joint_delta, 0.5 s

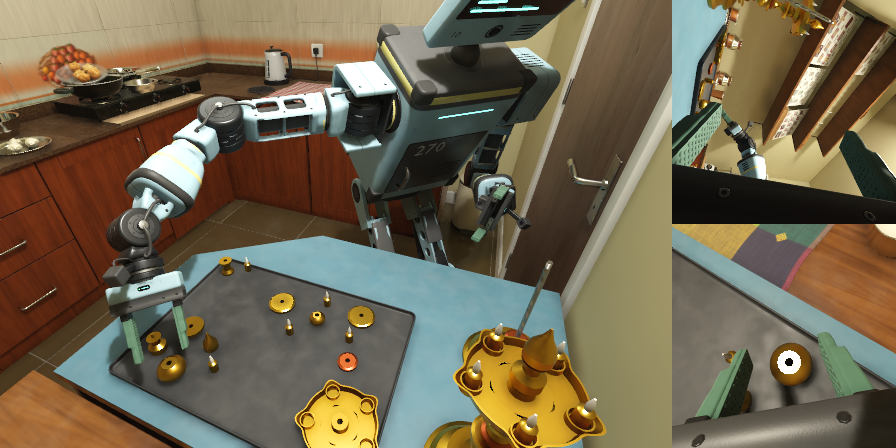R joints 100 98 -94 65 -41 42 -57, 405 -778 79, 65 2 -76, 1 -100 -1, 62. L joints 9 9 -31 130 -103 25 -154, 348 -37 122, 53 -82 21, 2 26 96, 110. Torso joints 378. Base. Camera 858 -633 578, -77 31 -56, 38 93 -1

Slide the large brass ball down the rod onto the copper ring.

R483464426464622456402500 B500500500
